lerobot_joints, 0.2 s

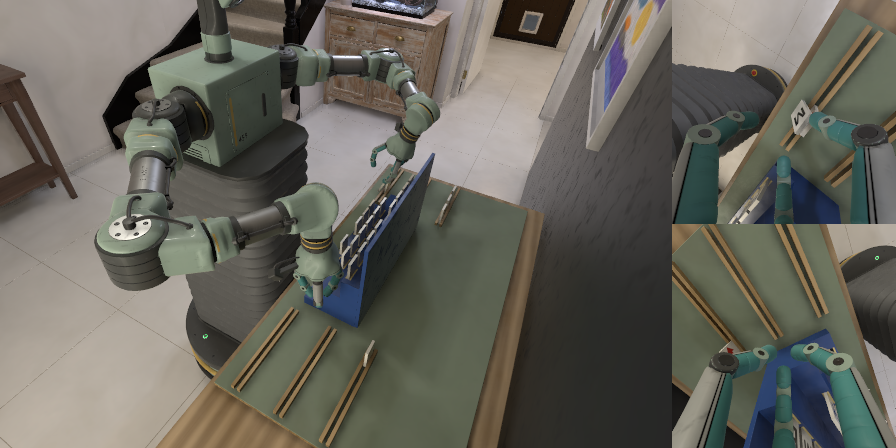R joints 91 53 -93 115 -126 105 89, 459 -262 148, 5 -1 -100, -50 87 -3, 19, tips 0 -18 146, 16 9 147, -15 8 146. L joints 81 58 -90 108 -121 119 72, 375 312 102, -36 -1 -93, 45 87 -18, 65, tips 0 41 146, 35 -20 147, -35 -20 146. Torso joints 371. Base. Camera 704 -700 804, -33 67 -67, 88 48 4
{"right_j1.pos": 90.8, "right_j2.pos": 53.1, "right_j3.pos": -92.9, "right_j4.pos": 114.7, "right_j5.pos": -126.5, "right_j6.pos": 104.6, "right_j7.pos": 88.8, "right_grip.pos": 14, "right_thumb_x.pos": 0.0, "right_thumb_y.pos": -17.8, "right_thumb_z.pos": 146.4, "right_index_x.pos": 15.6, "right_index_y.pos": 8.7, "right_index_z.pos": 147.0, "right_middle_x.pos": -15.4, "right_middle_y.pos": 8.5, "right_middle_z.pos": 146.1, "left_j1.pos": 80.7, "left_j2.pos": 57.8, "left_j3.pos": -90.4, "left_j4.pos": 108.2, "left_j5.pos": -121.0, "left_j6.pos": 118.7, "left_j7.pos": 71.6, "left_grip.pos": 46, "left_thumb_x.pos": 0.0, "left_thumb_y.pos": 40.7, "left_thumb_z.pos": 146.5, "left_index_x.pos": 35.1, "left_index_y.pos": -20.2, "left_index_z.pos": 146.8, "left_middle_x.pos": -35.2, "left_middle_y.pos": -20.5, "left_middle_z.pos": 146.5, "t1.pos": 370.9, "forward.pos": 0.0, "left.pos": 0.0, "turn_left.pos": 0.0}

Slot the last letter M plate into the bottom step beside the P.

{"right_j1.pos": 90.8, "right_j2.pos": 53.1, "right_j3.pos": -92.9, "right_j4.pos": 114.7, "right_j5.pos": -126.5, "right_j6.pos": 104.6, "right_j7.pos": 88.9, "right_grip.pos": 14, "right_thumb_x.pos": 0.0, "right_thumb_y.pos": -17.3, "right_thumb_z.pos": 146.3, "right_index_x.pos": 15.9, "right_index_y.pos": 8.5, "right_index_z.pos": 146.8, "right_middle_x.pos": -15.5, "right_middle_y.pos": 8.3, "right_middle_z.pos": 145.8, "left_j1.pos": 81.2, "left_j2.pos": 57.7, "left_j3.pos": -92.1, "left_j4.pos": 104.9, "left_j5.pos": -120.8, "left_j6.pos": 119.9, "left_j7.pos": 67.8, "left_grip.pos": 46, "left_thumb_x.pos": 0.0, "left_thumb_y.pos": 40.2, "left_thumb_z.pos": 146.5, "left_index_x.pos": 35.1, "left_index_y.pos": -20.4, "left_index_z.pos": 146.7, "left_middle_x.pos": -35.2, "left_middle_y.pos": -20.3, "left_middle_z.pos": 146.4, "t1.pos": 371.0, "forward.pos": 0.1, "left.pos": -0.1, "turn_left.pos": 0.0}
